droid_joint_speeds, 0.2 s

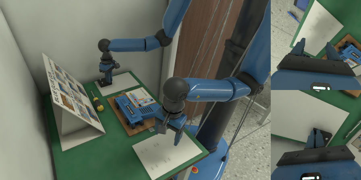R joints 16 12 80 0 -92 38, 493 -335 819, 0 0 -100, 81 59 0, 8. L joints -1 -4 112 0 -108 -149, 406 210 892, 0 0 -100, 50 -87 0, 70. Torso joints 753. Base. Camera 661 542 1432, -28 -73 -62, -93 37 -1

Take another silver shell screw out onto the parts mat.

[0.00, 0.00, -0.01, 0.00, 0.01, 0.00, 0.76, 0.00, 0.00, 0.00, 0.00, 0.00, 0.00, 0.25, 0.000, 0.000, 0.000, 0.00]
